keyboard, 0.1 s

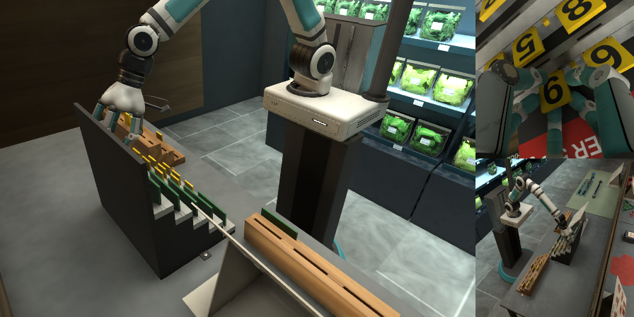R -296 388 651, -32 89 -32, -65 -46 -61, 30, tips 0 -26 145, 27 -5 147, 13 18 146, -12 17 146, -27 -6 147. Base. Camera 627, 2 55 84, 100 -3 0

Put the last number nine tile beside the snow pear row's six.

> r3 z4 index -2 0 0 little 2 0 0
